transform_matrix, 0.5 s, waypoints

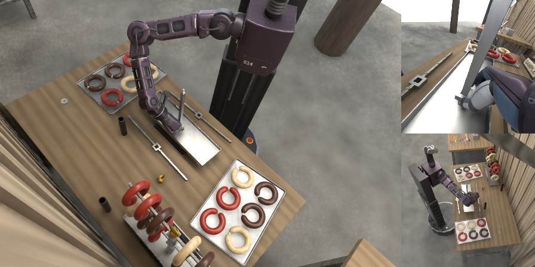R 284 -246 57, -35 24 -90, 54 84 1, 13, tips 13 22 104, 12 58 105, 6 38 53, -8 35 47, -18 35 43. Base. Camera 947 -128 1158, -51 -1 -86, -22 97 12
matrix: -0.764 0.539 -0.355 0.284 0.485 0.842 0.235 -0.246 0.426 0.008 -0.905 0.057; gripper: 0.013; thumb: 0.013 0.022 0.104; index: 0.012 0.058 0.105; middle: 0.006 0.038 0.053; ring: -0.008 0.035 0.047; little: -0.018 0.035 0.043
base: 0.000 0.000 0.000

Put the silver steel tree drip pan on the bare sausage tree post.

matrix: -0.764 0.540 -0.352 0.284 0.487 0.842 0.233 -0.245 0.422 0.006 -0.907 0.027; gripper: 0.000; thumb: 0.014 0.026 0.103; index: 0.013 0.053 0.104; middle: 0.006 0.037 0.054
